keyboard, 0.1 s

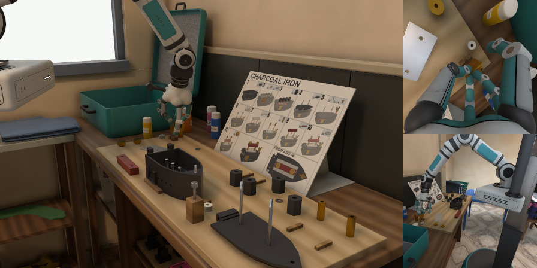R -102 340 1290, -18 94 29, 85 0 52, 3, tips 0 -6 145, 58 -19 147, 6 9 144, -7 9 144, -58 -19 147. Base. Camera 428, 0 29 96, 100 1 0

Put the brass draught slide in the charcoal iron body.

> a1 r20 s3 x2
